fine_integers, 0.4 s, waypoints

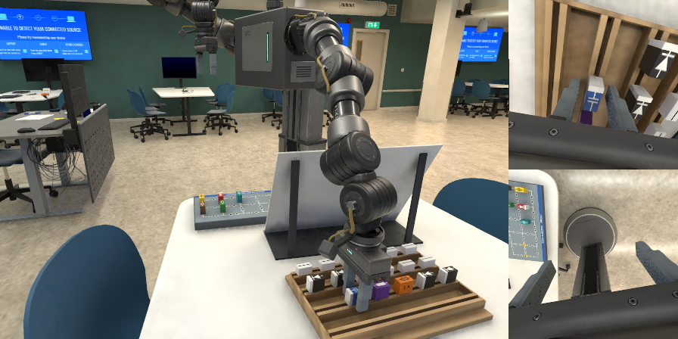R 300 -99 455, 0 0 -100, 0 -100 0, 110. L 386 759 48, 0 0 -100, -27 -96 0, 36. Base. Camera 817 1072 479, -50 -80 -32, -85 53 0
30040,-9883,45507,31416,-17,-27,11000,38625,75897,4846,31087,-4354,40,3632,0,0,0

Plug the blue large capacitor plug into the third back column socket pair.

30033,-9906,45501,31420,-24,-16,11000,38583,75892,4911,31085,-4353,38,32,-4,0,0
